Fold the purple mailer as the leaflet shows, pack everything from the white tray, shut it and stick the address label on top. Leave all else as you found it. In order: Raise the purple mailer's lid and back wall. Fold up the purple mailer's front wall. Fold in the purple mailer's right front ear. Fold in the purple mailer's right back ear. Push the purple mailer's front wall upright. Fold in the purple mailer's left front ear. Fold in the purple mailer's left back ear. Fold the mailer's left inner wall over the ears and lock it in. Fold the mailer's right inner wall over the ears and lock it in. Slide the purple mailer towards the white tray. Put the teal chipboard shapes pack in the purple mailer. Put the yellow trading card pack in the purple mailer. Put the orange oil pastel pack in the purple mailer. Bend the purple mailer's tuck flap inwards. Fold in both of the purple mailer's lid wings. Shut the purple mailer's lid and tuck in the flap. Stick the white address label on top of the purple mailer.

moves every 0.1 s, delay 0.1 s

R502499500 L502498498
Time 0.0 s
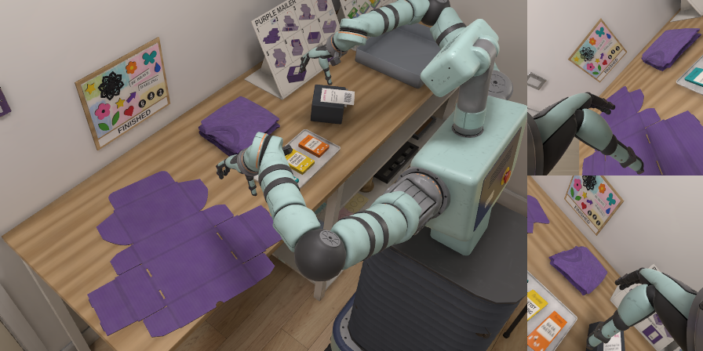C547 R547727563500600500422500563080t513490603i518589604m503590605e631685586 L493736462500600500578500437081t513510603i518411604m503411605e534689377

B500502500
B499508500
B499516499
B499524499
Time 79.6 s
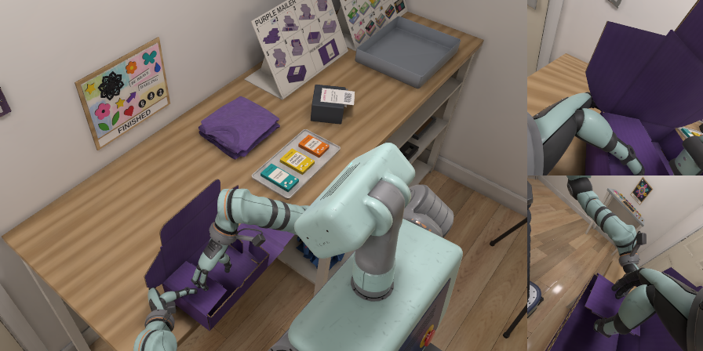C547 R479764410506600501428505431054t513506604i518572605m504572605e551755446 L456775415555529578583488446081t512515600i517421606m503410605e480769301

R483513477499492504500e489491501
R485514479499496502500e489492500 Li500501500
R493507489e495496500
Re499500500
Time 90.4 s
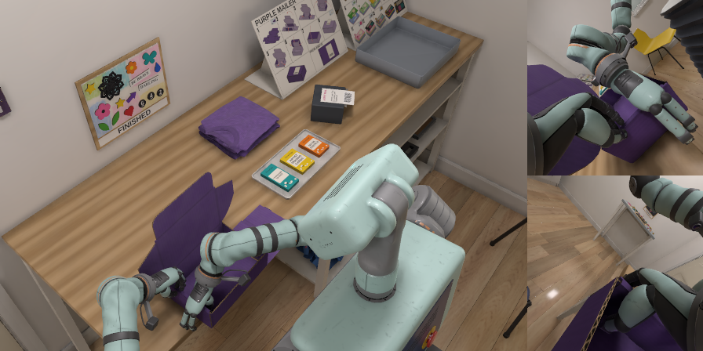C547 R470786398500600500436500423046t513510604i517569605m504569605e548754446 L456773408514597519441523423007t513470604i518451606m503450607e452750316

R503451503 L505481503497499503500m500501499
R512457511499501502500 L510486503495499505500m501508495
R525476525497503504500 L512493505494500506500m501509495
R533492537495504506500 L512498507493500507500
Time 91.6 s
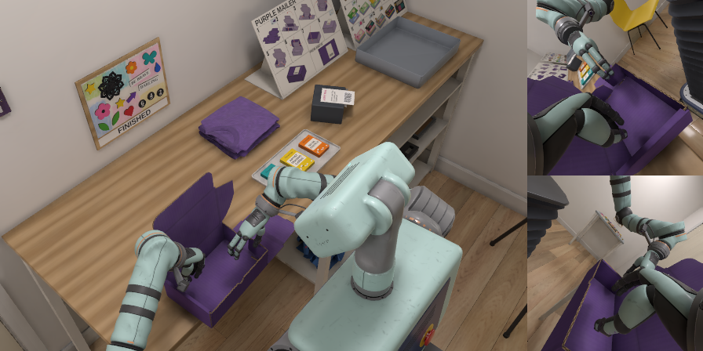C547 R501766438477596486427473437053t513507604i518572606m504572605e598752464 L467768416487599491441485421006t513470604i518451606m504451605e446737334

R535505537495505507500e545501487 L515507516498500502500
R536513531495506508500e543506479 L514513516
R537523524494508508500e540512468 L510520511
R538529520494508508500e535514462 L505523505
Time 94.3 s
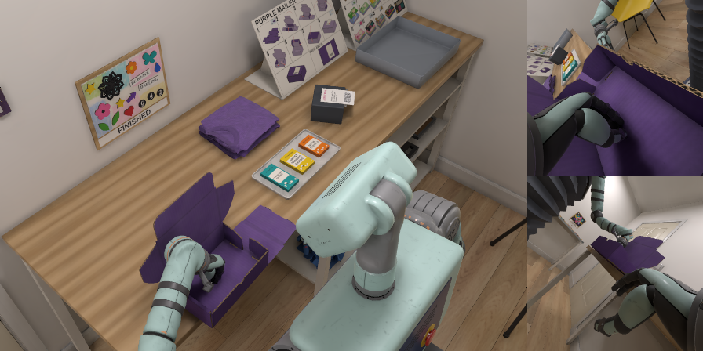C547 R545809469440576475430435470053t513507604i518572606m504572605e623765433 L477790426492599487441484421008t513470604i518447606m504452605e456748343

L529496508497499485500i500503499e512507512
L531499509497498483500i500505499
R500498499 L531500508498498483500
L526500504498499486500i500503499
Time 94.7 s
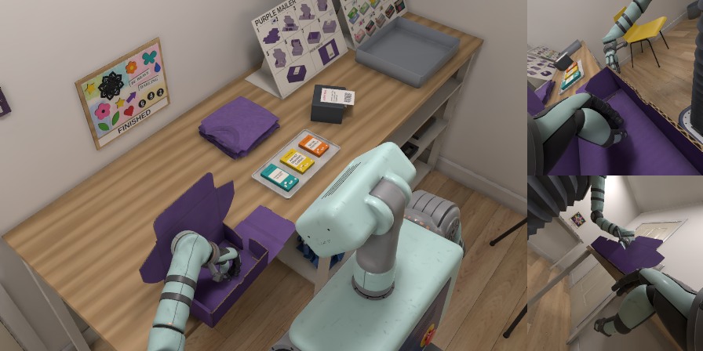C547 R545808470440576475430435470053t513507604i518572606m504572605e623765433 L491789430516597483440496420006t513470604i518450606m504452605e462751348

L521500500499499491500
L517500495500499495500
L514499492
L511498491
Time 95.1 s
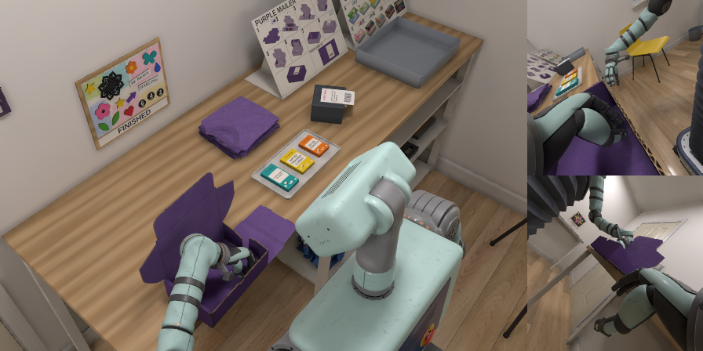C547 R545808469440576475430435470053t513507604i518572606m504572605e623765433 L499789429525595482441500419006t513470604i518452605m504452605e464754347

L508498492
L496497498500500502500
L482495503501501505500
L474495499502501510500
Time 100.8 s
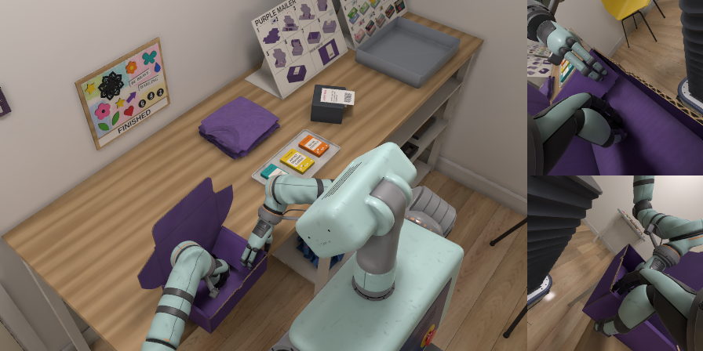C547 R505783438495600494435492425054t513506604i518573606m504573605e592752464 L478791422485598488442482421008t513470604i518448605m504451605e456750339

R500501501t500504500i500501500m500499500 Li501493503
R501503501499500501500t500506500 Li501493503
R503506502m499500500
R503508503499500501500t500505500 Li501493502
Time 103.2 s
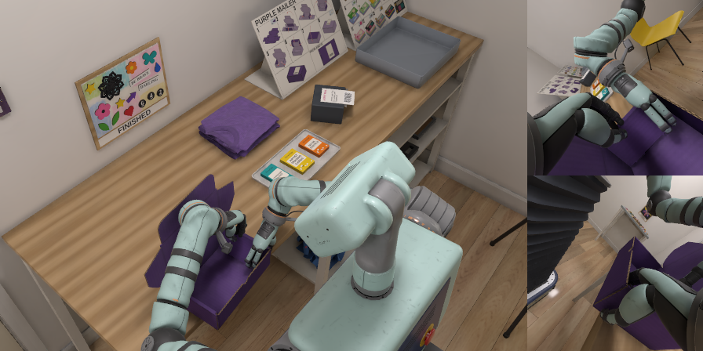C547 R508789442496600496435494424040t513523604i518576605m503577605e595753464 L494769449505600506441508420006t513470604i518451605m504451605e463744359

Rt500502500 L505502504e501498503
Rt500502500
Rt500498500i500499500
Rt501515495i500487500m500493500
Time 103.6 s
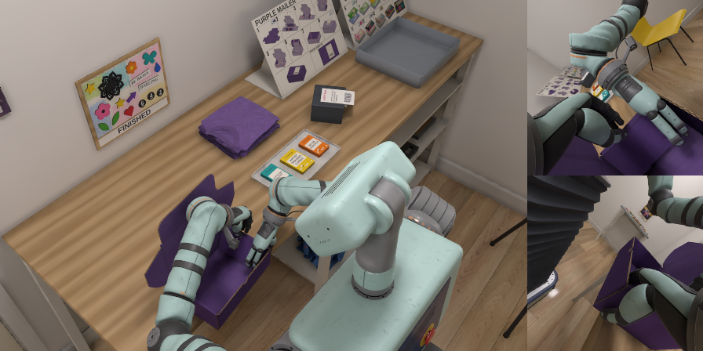C547 R508789442496600496435494424040t513523605i518576605m503577605e595753464 L495770450505600507441508420006t513470604i518451605m504451605e463743360

Rt504530486i499476498m501488499
R501500499t505538479i499470495m501484498
Rt504529483 L500498498
Rt504529483i500472493m500486497
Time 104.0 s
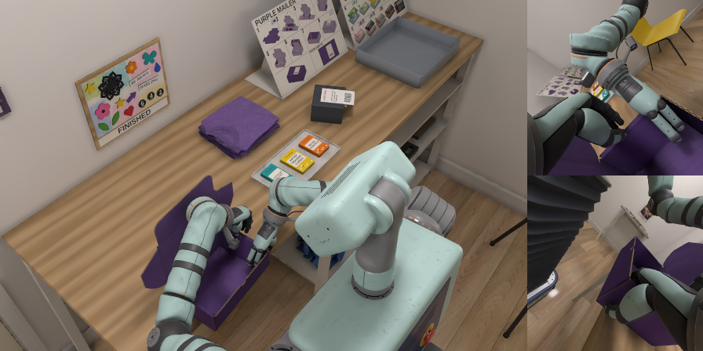C547 R508789442496600496435494424019t514536601i517566605m504569605e595753463 L495770450505600507441508420006t513470604i518451605m504451605e463743360

Rt504528483i500473492m500487497 L499499498
R500499498501500499500t503527484i500475492m500488498
Rt503527484i499478492m500491498
R500498499i499480492m500492498
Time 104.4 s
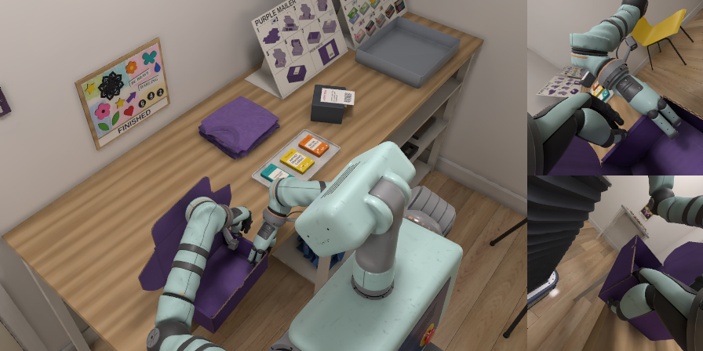C547 R508789442497600496435495424004t514542600i518557604m504560603e595753464 L494770450505600507441508420006t513470604i518451605m504451605e463743360

Rt503526484i499479492m500491498
Rt503527482i499478491
Ri499477491m500490497
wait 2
R501498499
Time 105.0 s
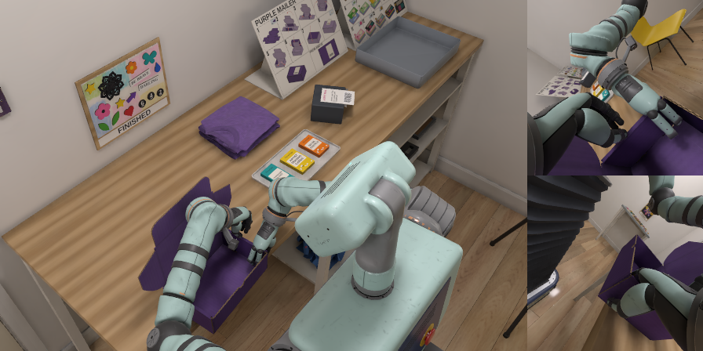C547 R508789442497600496435495424003t514542601i522557604m503560604e595753464 L495770450505600507441508420006t513470604i518451605m504451605e463743360

hold
R500498498
hold
R500498499500500500500
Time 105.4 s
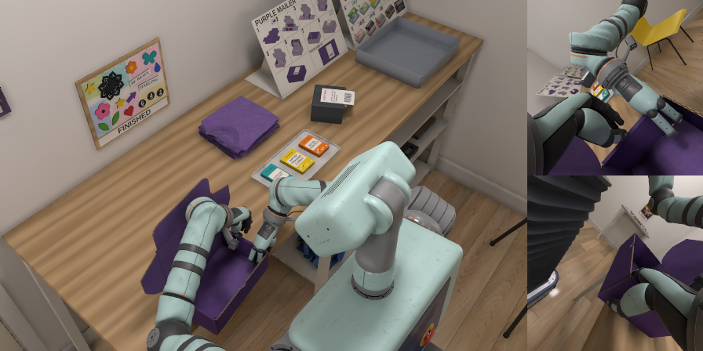C547 R508789442497600496435495424003t514542601i523556604m504560604e595752464 L495770450505600507441508420006t513470604i518451605m504451605e463743360

hold
hold
L495500495501496500500
Rt504527482i494477490m500489496 L490502493501492500500
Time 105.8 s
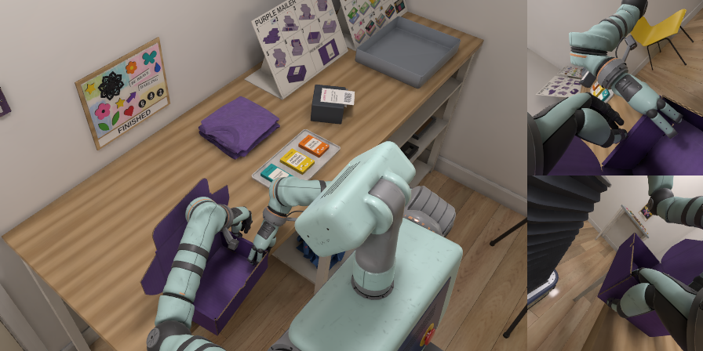C547 R508789442497600496434495425003t514542601i523556604m504560604e595752464 L494770450505600507442508419006t513470604i518451605m504451605e462744359

L490503492500491499500
L492503493500493500500
L495504496500496500500
L498505498
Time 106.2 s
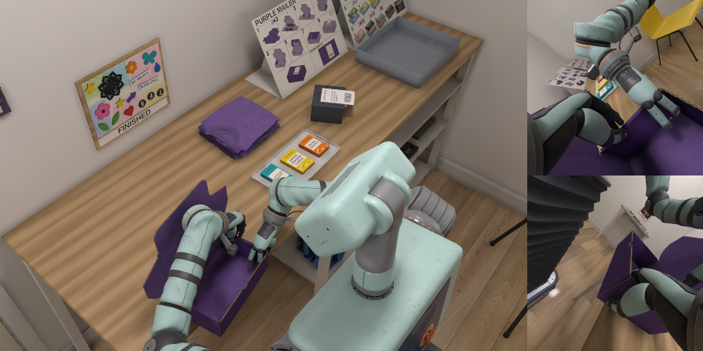C547 R508789442497600496434495425003t514541602i525554604m504560604e595752464 L490772447504600508451509413006t513470604i518451605m504451605e461746355

Rt505529481i492479490 L499504499
hold
Ri491478489
hold
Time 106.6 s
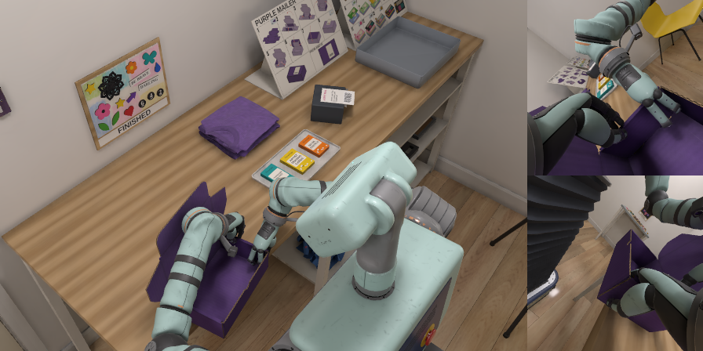C547 R509789442497600496434495425003t514541602i526554604m504560604e595753464 L490772447505600508452510413006t513470604i518451605m504452604e462746355

Rt504523486i491479490m501491497 L499503498
Rt502508496i498494498m500497499 L499507498
Rt501499500i502500500m500501500 L499511498m499499502
Rt501498500i502501500 L498511498m499498503
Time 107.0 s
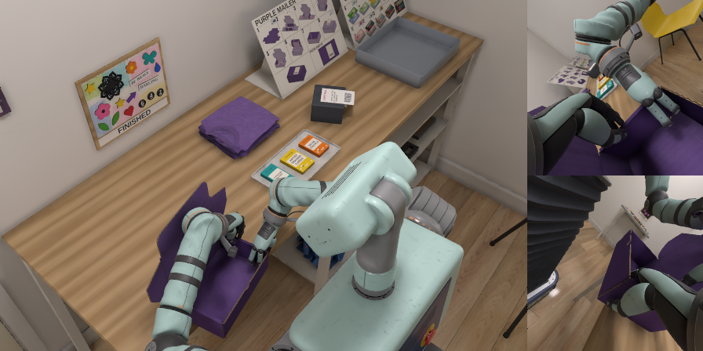C547 R509789442497600496435495425005t513540602i524555604m504561605e595753464 L491773448505599509452510413005t513470604i518451605m504453603e462747355

Rt500498500i502501500m500501500 L498511498m499497504
Ri502501500m500502500 L497512498
Rt500493501i499502500m500502500 Lm500495505
L497512497m500494506
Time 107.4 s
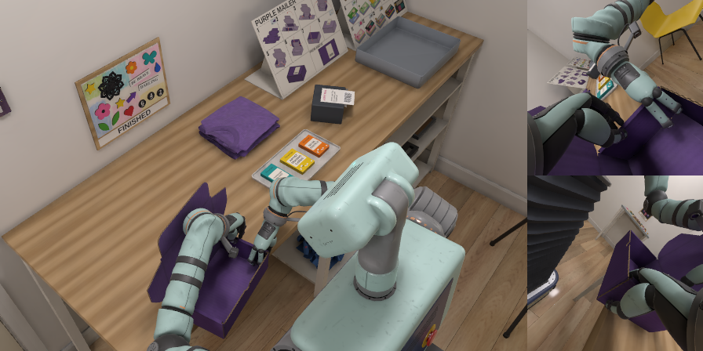C547 R509789442497600496435495425009t513538603i526557604m504563605e595752464 L491773448505599509451511413004t513470604i518451605m503454602e462747355

Ri498502500 Lm500493507
Rt500498500 L497512497
Rt500499500i499500500m500499500 Lm499492508
Rt500494500i497500500m500498500 Lm499491508
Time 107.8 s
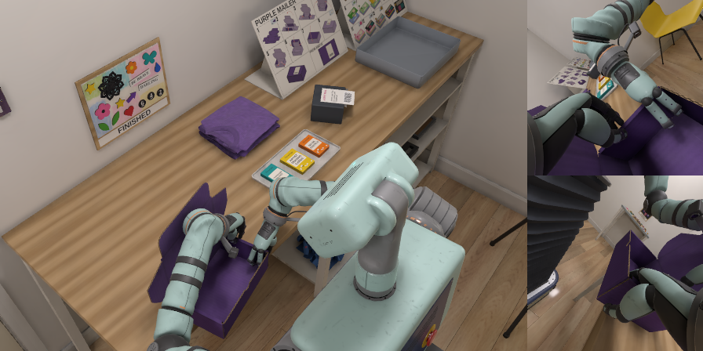C547 R509789442497600496435495425017t513532603i524559604m504564605e595752464 L491773448505599510452511413004t513470604i518451605m504454602e462747355

Rt500492501i496499501 Lm499490508
Ri496497501m500498501 Lm499489508
R498499500m500498500 Lm499488509
Ri498497500
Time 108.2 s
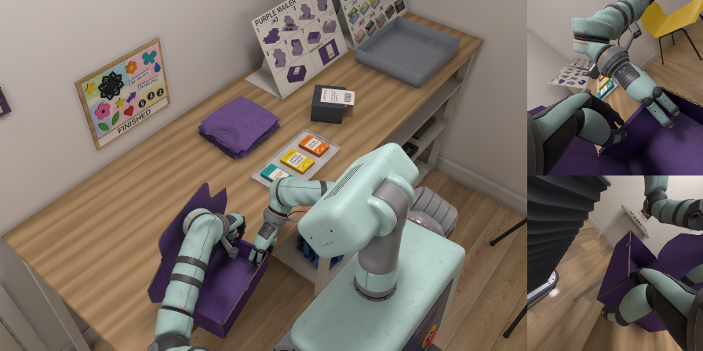C547 R509789442497600496435495425022t513525604i520558606m504562605e595753464 L491773448505599510452511413004t513470604i518451605m504454603e462747355

Lm499487508
Ri499497499
hold
L497512498m499486507
L497509498m500486507
Ri500497500 L498505499m500485507
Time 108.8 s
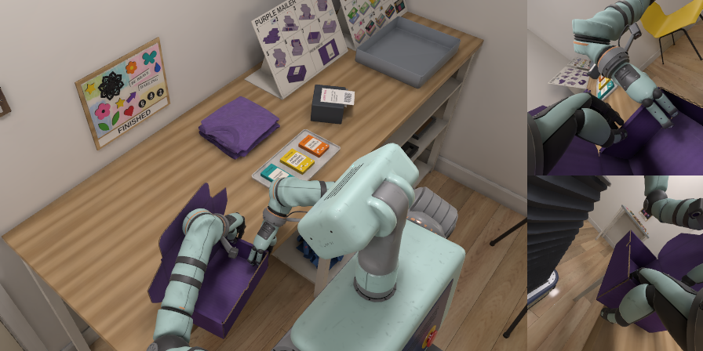C547 R508789442497600496435495424022t513524604i519556605m504561605e595753464 L491773447505599510452511413005t513470604i518451605m503453604e462747354

L498502499
L498499499m499487506
Rm500498500 L499496499m499493503
Rm500497500 L500495499m499497501
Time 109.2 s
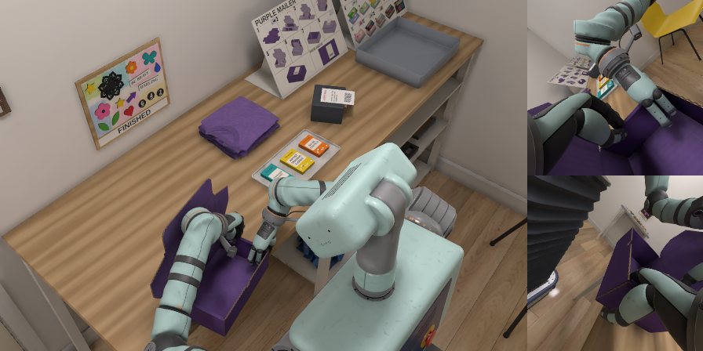C547 R508789442497600496435495424021t513524604i519554605m504561605e595753464 L490772447505600508452509413011t513470604i518451605m503442611e461746355

Ri500501500m500496500 Lm500508496
Ri500502500m500496500 Lm500510495
Ri499502500
Rt500499500
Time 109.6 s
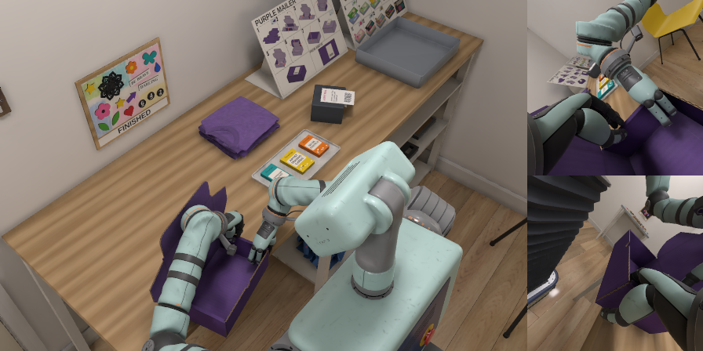C547 R508789442497600496435495425019t513524604i519555605m504557605e595752464 L490771447505600508452509413007t513470604i518451605m503448607e461745355

L500500499500497500500m500502499
L500502498500492500500
L499504498500491500500
L500506498
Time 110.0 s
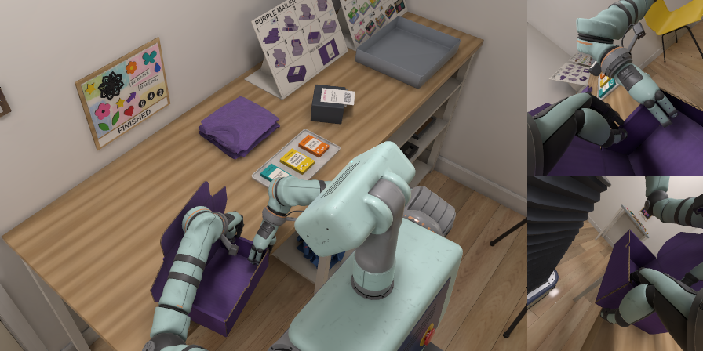C547 R508789442497600496435495425020t513523604i518556605m504556605e595752464 L490772447504600508458509410006t513470604i518451605m503451606e461747354

L500508499500498501500
L500511499
L499513498i500498501m501499500
R499499500 L499514498i500497502m501498501
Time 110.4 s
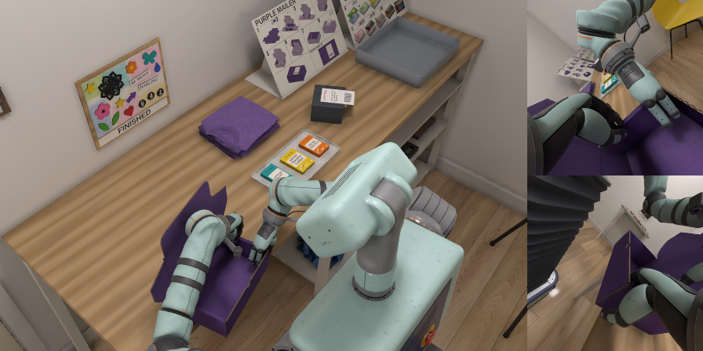C547 R508789442497600496435495425020t513523604i518556605m504556605e595752464 L490773447504600509461510408004t513470604i517454604m503453605e462747353

L499515498
Li501496502m500497501
Li501495503
Li501494503m500496502
Li501493503m499496502
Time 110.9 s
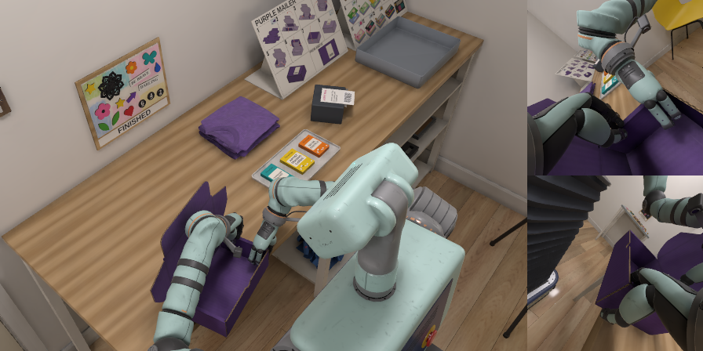C547 R508789442497600496435495425020t513523604i518556605m504556605e595752464 L490773447504599510462511408003t513470604i517455604m504453604e462748353

R498499500500497500500t500504500i499495500m499496500 Li501492503
R496499501500492500500 Li501492503m499496502
R494499502500489500500t500504500m500496500 Li501491503
R493500502500488500500t500504500i500495500m500496500
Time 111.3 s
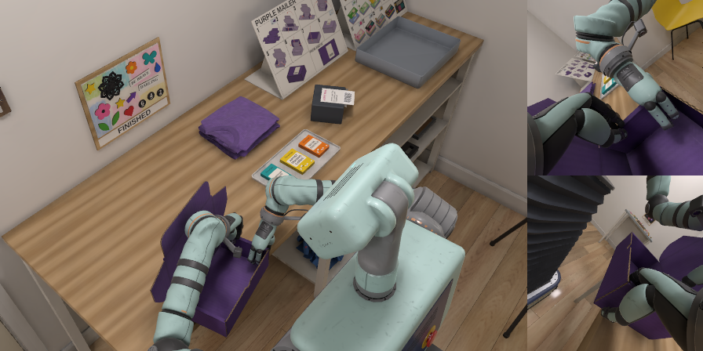C547 R507789442497600496443495418012t513527604i517551605m503552605e591752465 L490773447504599510462511408004t513470604i518454605m503452605e462748353

R494499502499490500500t500504500i500495500m500496500 L499508498i501490503m500496502
Rt500504500i500495500m500496500 L499494498
R502499506500500500500t500499500i500494500m500495500 L500483488499501501500i501491502
R506498515501504500500t500501499i500498499m501500500 L501476470i500498500m500501499
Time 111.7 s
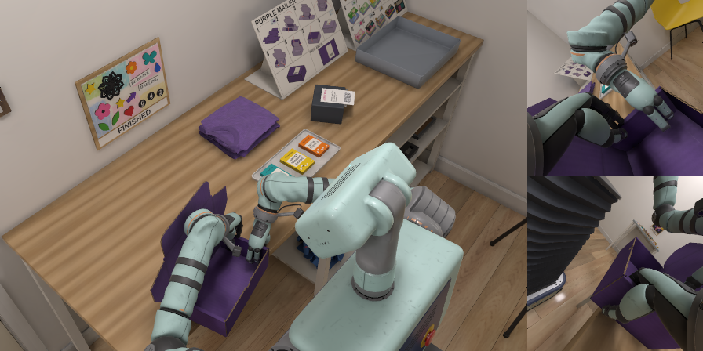C547 R505789444498600495450494414007t513529605i518548606m503549606e588751466 L489770445504600508461509408010t513470604i518445607m503448607e460746352

R508498520501506500500t501511496i500492496m500497498 L494480456501502500500i499505499m500502499e483501468
R508498522500506500500t502523491i499488494m500495497 L480489454501504499500i499506498m500503499e483503459
R508499523500506500500t503528488i499485493m500492496 L469495455501506499500e483500455
R507499524500506500500t504526488m501491495 L466498457501506499500i500503499
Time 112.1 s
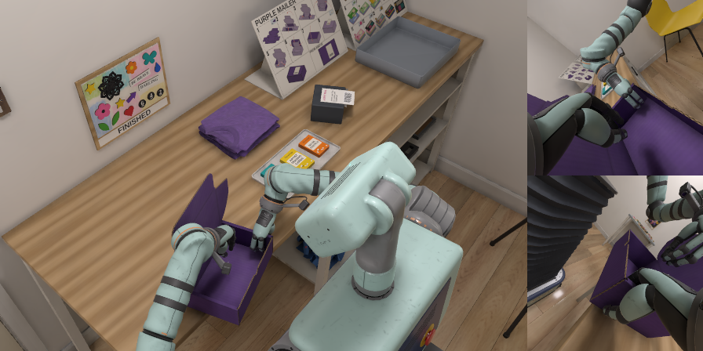C547 R509789454497600495442494418004t511530604i518546605m503550605e593748467 L482764427505599511457511411006t513470604i518451606m503451606e452747335

R507499524500506500500t505525489i499485493m501490495 L465499458501506499500
R507499524501506500500e505499500 L464498459501506499500
R507499522501505500500 L463497461501506499500
R507499521500505500500 L460496464501505499500e495491466
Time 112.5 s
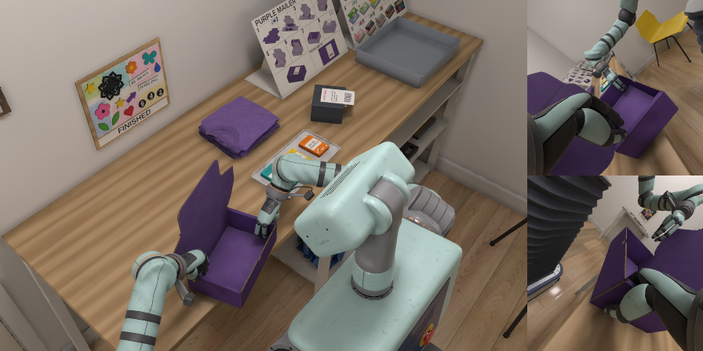C547 R511789465497600496436494424004t511531604i517546605m504550605e596747468 L467764409507599512449514415006t513470604i518452605m503451605e448744316

R506499518500505500500 L457496467501505499500e497491471
R504499512 L456496468501505499500e497489475
R503499509501502500500t507524489 L456496468501504499500
R503499509501503500500 L456496468501504499500
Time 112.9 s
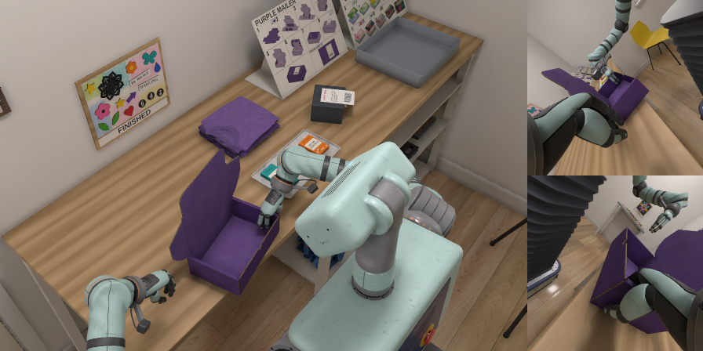C547 R513789472496600496432494427004t511531604i517546605m504550605e597746469 L445763394510599514443517419006t513470604i518452605m503452605e446739303

R503499506 L466496475501504500500
R502499502 L485497488
hold
hold
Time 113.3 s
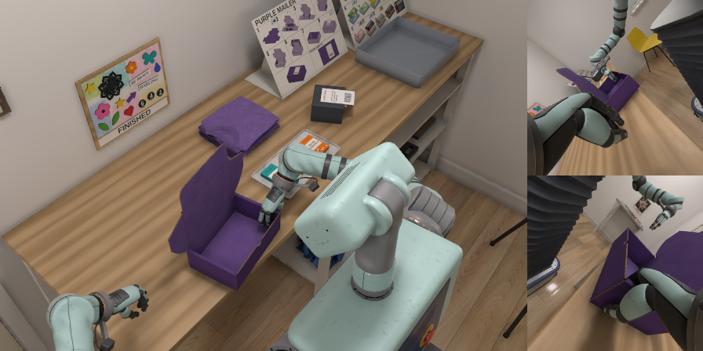C547 R514789473496600496431495428004t512531604i517546605m504550605e598746469 L439762389510598515441518421006t513470604i518452605m503452605e446736300

hold
hold
hold
R502498499
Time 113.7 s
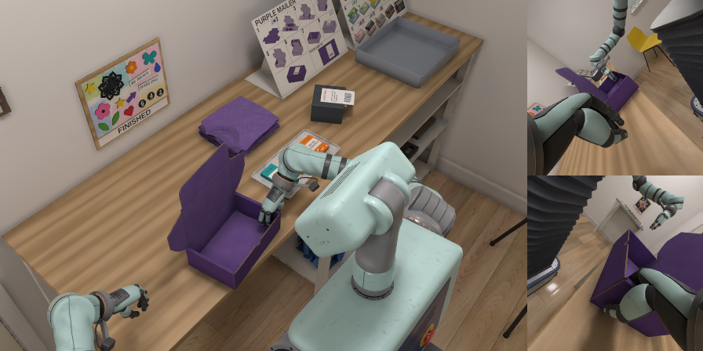C547 R514789473496600496431495428004t512530604i517546605m504549605e598746469 L439762389510598514441518421006t513470604i518452605m503452605e446736300

hold
hold
hold
R500499500500503500500
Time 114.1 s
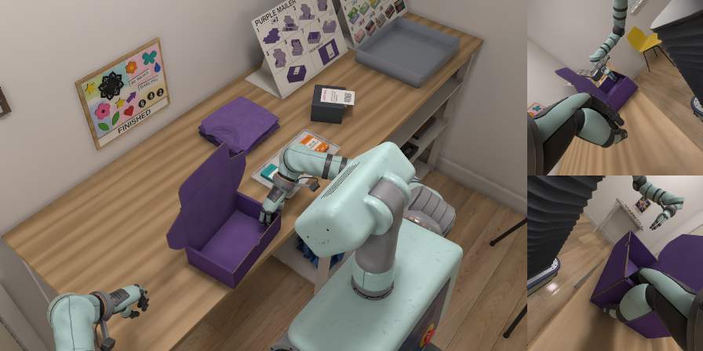C547 R514789473496600496431495428004t513530604i517546605m504549605e598746469 L439762389510598514441518421006t513470604i518452605m503452605e446736300

R500499500500506500500
R500498499500506500500t507525488m500490495
R501498500500506500500
R501499500500507500500
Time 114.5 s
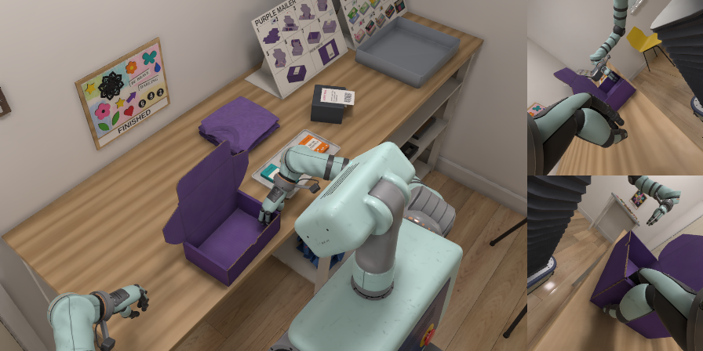C547 R514789473496600496425495434004t513530604i517546605m504549605e600746468 L439762389510598514441518421006t513470604i518452605m503452605e446736300

R500499500500506500500
R500498499
R500498499500501501500
hold
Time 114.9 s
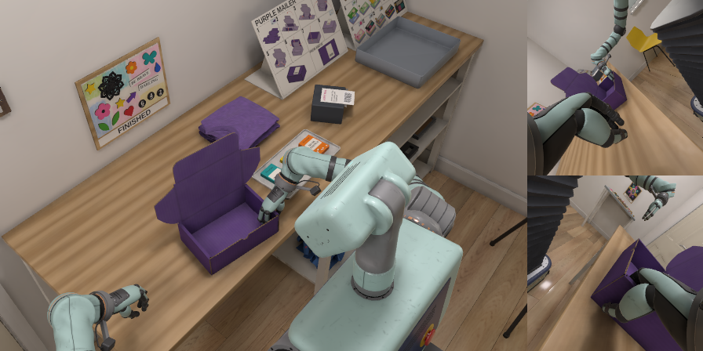C547 R514789473496600496421495439003t515531604i517547605m504548604e601746468 L439762389510598514441518421006t513470604i518452605m503452605e446736300

hold
R501499500500497500500t503524489i499483492m500492496
R501499500500494500500
R501498499500493500500
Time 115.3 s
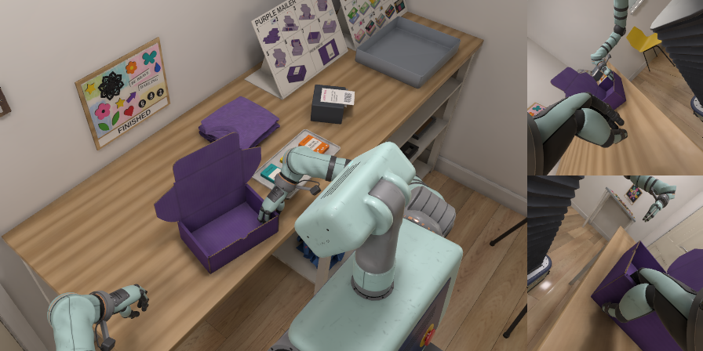C547 R514789473496600496424494435003t516531604i519547605m503547604e600746468 L439762389510598514441518421006t513470604i518452605m503452605e446736300

R501498499500493500500
R501498499500493500500
R500498499500493500500
R501499499500494500500t500524488m501495497
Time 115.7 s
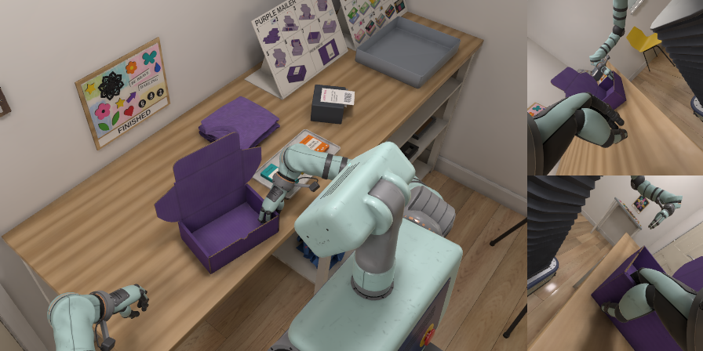C547 R514789473496600496431494427003t517530604i519547605m503546604e597745469 L439762389510598514441518421006t513470604i518452605m503452605e446736300

R501499499501496500500
R500498500501498500500
hold
hold
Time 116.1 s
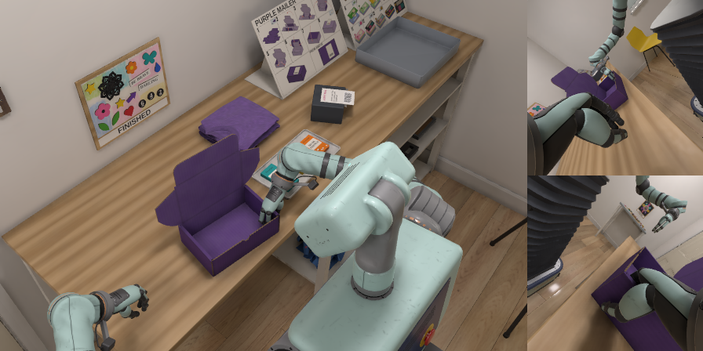C547 R514789473496600496434495425003t517531604i519547605m504546604e597745469 L439762389510598514441518421006t513470604i518452605m503452605e446736300

hold
R501498499t499513496i498491497m500497499 Lt500506500i500494500m500494500
R501497499t500500501i500499500m500499500 Lt500512500i500488500m500488500
R501496499t500499500i500501500m500501500 Lt500516500i500483500m500484500
R501493500t500499499i501501499m500502499 Lt500518500i500481500m500482500
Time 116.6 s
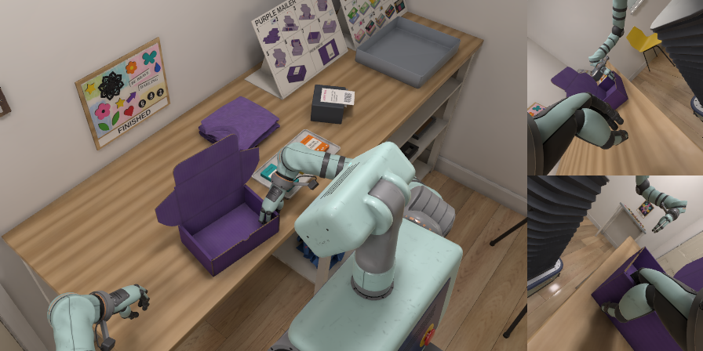C547 R514789473497600496434495425005t517529605i519548606m504547604e597745470 L439762389510598514441518421020t513477604i518445605m503444605e446736300

R500478500501499501500t500499499i500502500m500503500 Lt500519500i500481500m500481500
R499463500503498502500t500498499i500503500m500503500 Lt500515500
R497459500504498503500t498491500i500510500m500509501
R493463499505497503500t497487500i500517499m500514501
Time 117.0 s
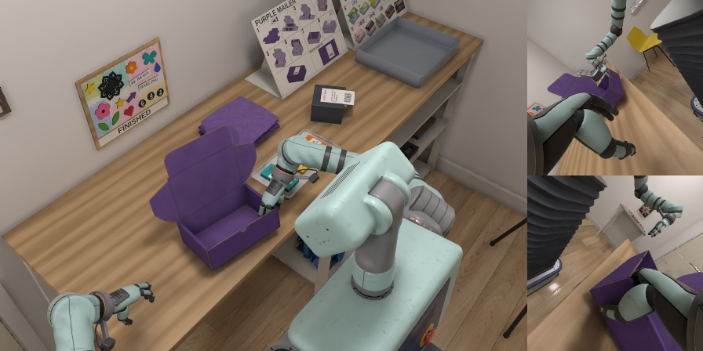C547 R513778474494600499436496424010t517527604i519551606m504550604e598739473 L439762389510598514441518421060t512497604i518424606m503424606e446736300

R484474497507495505500t497483500i499518499m500518501
R477485496509494506500t497482501i499518500m500520501
R483493497506496504500t498481500i499517500m500520500
R494497499502499502500t499486500
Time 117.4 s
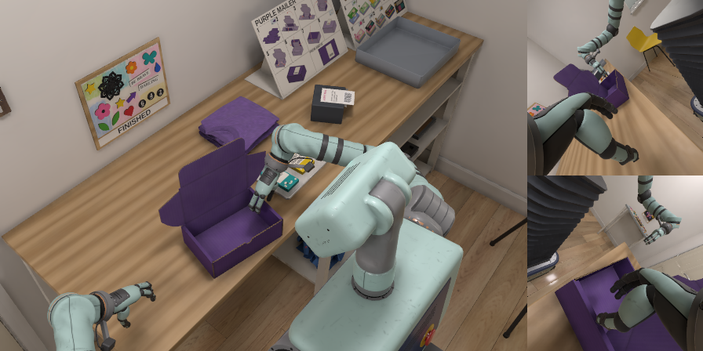C547 R505768473487599509441500419049t514509605i518572605m504570606e592737475 L439762389510598514441518421064t512499604i518423606m503423606e446736300

L501498499
hold
hold
hold
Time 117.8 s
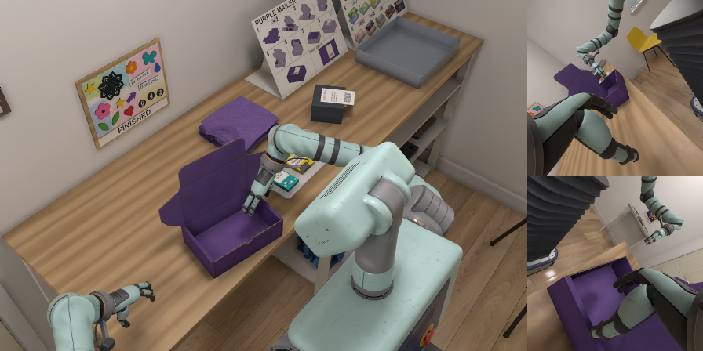C547 R505768473486599510441500419070t513498604i518581605m504581605e592737475 L439762389510598514441518421064t512499604i518423606m503423606e446736300

B501497499
B505486498
B510472495
B514460493
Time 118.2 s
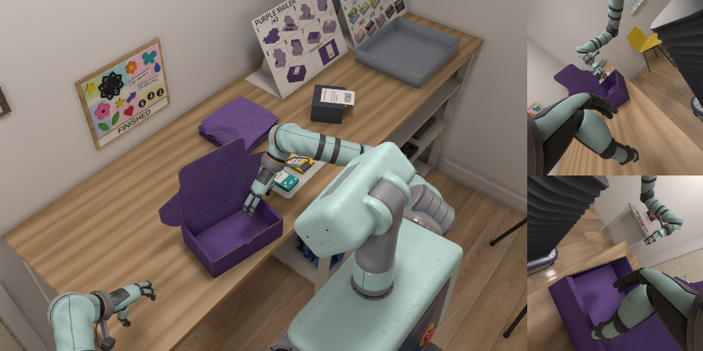C547 R506768476487598511441501419071t513497604i518581605m504581605e595737481 L440762392511598515441518421064t512499604i518423606m503423606e448736307

B516451491
R503500503 B518447490
B518448490
B516453491
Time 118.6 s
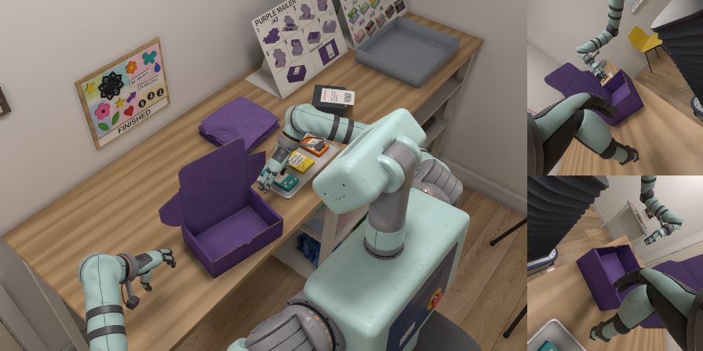C547 R519769501486599510439500421071t513497604i518581605m504581605e608737501 L450762419510599514439517423064t512499604i518423606m503423606e455736332

B512463493
B508476495
B504490498
hold
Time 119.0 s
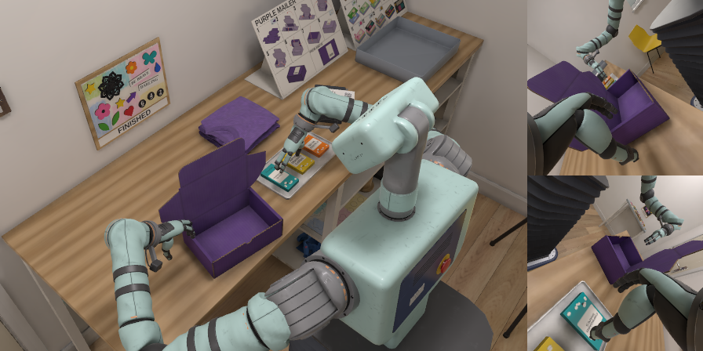C547 R528769516487599510437500422071t513497604i518581605m504581605e615737512 L458762435511599513437517424064t512499604i518423606m503423606e459736344

hold
hold
hold
hold
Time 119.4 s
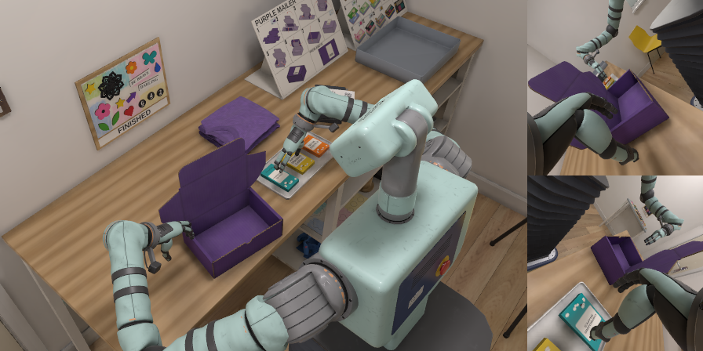C547 R527768514487599511437500422071t513497604i518581605m504581605e615737512 L456762433511598514437518424064t512499604i518423606m503423606e459736345

hold
hold
hold
R493517503
